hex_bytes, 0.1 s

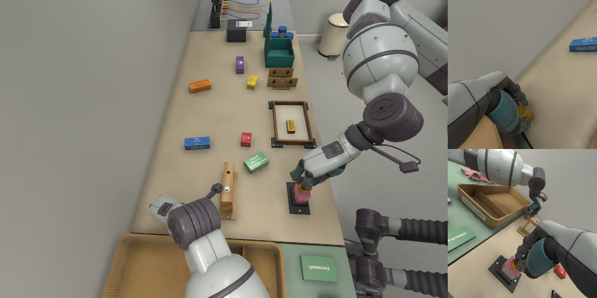R 219 567 261, -3 100 0, -99 -3 -17, 1, tips 22 45 153, 34 63 154, 9 70 154. L -171 656 187, 0 100 0, 90 0 -44, 29, tips 21 -29 153, 34 -77 155, 9 -79 155. Base. Camera 696, -3 83 56, 100 4 0

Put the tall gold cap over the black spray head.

800800800800800800FFF800800800800800800800800800800800800800800800E7380C7D37F38018198028008127F3800800800
